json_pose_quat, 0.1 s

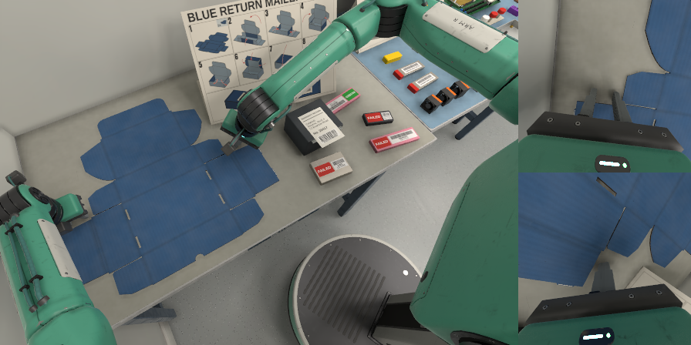R 645 -46 15, 36 2 -93, 91 23 35, 0. L 833 365 14, 25 -11 -96, -42 -91 0, 30. Base. Camera 345 280 690, 25 -38 -89, -82 -58 2
{"right": {"position": [0.645, -0.046, 0.015], "rotation": [0.138, 0.609, 0.772, 0.119], "gripper": 0.000}, "left": {"position": [0.833, 0.365, 0.014], "rotation": [0.030, 0.968, -0.212, 0.133], "gripper": 0.030}, "base": [0.000, 0.000, 0.000]}

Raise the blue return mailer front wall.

{"right": {"position": [0.619, -0.033, 0.012], "rotation": [0.135, 0.602, 0.778, 0.118]}, "left": {"position": [0.800, 0.382, 0.011], "rotation": [0.029, 0.970, -0.204, 0.128]}}
